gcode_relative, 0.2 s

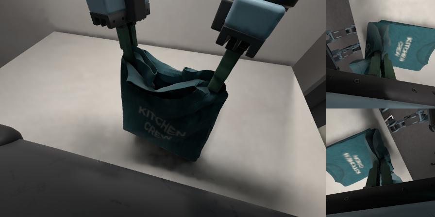R 384 -30 1132, -19 15 -97, -92 31 23, 6. L 447 164 1116, -13 -4 -99, 94 -31 -11, 5. Base. Head 14 54. Camera 181 18 1309, 56 14 -81, 25 -97 0

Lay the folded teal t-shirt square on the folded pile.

T1 G91 G1 X14.2 Y-4.1 Z-5.9 A-0.2 B-0.8 C1.8 S4.6
T2 G91 G1 X7.8 Y-1.5 Z-6.7 A-0.2 B0.6 C1.8 S0.0
